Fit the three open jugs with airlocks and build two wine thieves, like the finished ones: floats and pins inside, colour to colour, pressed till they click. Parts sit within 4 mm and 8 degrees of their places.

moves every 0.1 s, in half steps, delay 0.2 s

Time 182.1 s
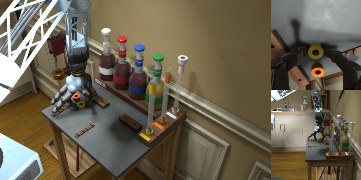C540 R436735498497600499407497464036t500469676i530625656m500528678r470625656e454564444

R501496499t500534485i500493506m500451473r500493506
R506476497t500532485i500492506m500453474r500492506
R514450491t500532486i500492506m500454476r500492506
R534420480t500530487i500492506m500456477r500492505
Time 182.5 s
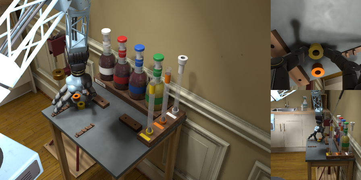C540 R436734498497600499407497464029t500473675i530618662m500525677r470618662e455563443

R555402467t500529488i500492505m500456478r500492505
R573396457t500528488i500492505m500457478r500492505
R580398452i500492505r500492505
R583400452i500492505m500457479r500492505
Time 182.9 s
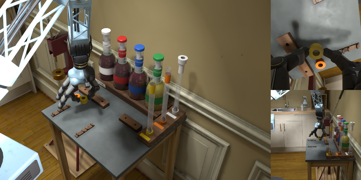C540 R444717493497600499407497464029t500473675i530608669m500526677r470608669e460549428

R583402450i500492504r500491504
R586404450
R586406450t500527489m500459480r500495502
R587408448i500497501
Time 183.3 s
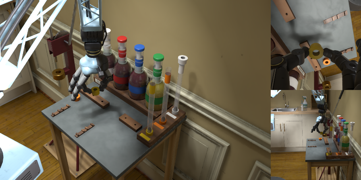C540 R461696483497600499407497464029t500473675i530598675m500525677r470597675e466537406

R589408447
R591410447
R593410448t500526490m500460481
R593412448
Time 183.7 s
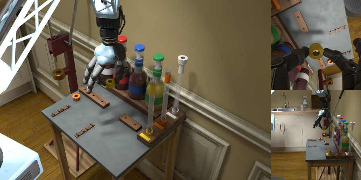C540 R479677472497600499407497464029t500473675i530595676m500525677r470594676e466528387

R593414445
R596418445499500499500
R594426447
R583446452
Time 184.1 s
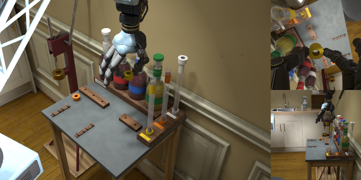C540 R498659461496600499407496464029t500473675i530594676m500525677r470594676e464523372

R567468460
R544496475
R520516488
R507518499
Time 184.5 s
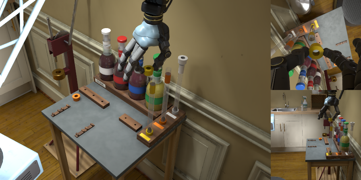C540 R514649451497600499407496464029t500473675i530594676m500525677r470594676e465522366

Re508508497
hold
R500500497
hold
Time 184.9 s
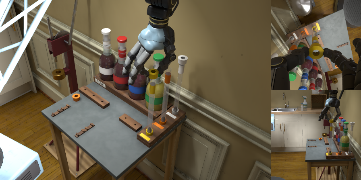C540 R515652451497600499407496464029t500473675i530594676m500525677r470594676e467524366

R500504500
R501508499
R501512499
R500512500
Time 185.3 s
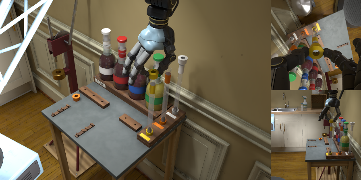C540 R515652451497600499407497464029t500473675i530594676m500525677r470594676e467524366

R499512499
R499512499
R500512500
R500512500
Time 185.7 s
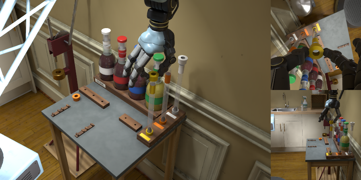C540 R515655450497600499407497464029t500473675i530594676m500525677r470594676e468525366

R501512499
R501512499
R500512500
R500512500
